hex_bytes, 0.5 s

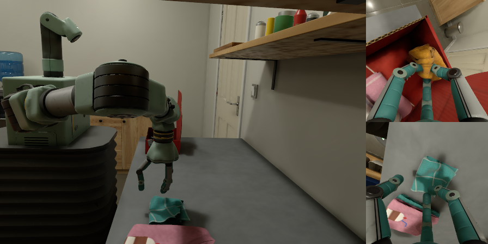R -50 351 710, 0 100 0, 100 0 2, 38, tips 0 -61 146, 9 5 146, -9 5 147. L -116 374 1515, -6 70 71, -6 -71 70, 10, tips 0 12 148, 13 -8 148, -10 -6 146. Base. Camera 443, 1 20 98, 100 -4 0

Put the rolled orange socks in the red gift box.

800800800800800800BAC8008008008008008008008008008056DC79A8AE804804FFF800800800800800800800800800800800800
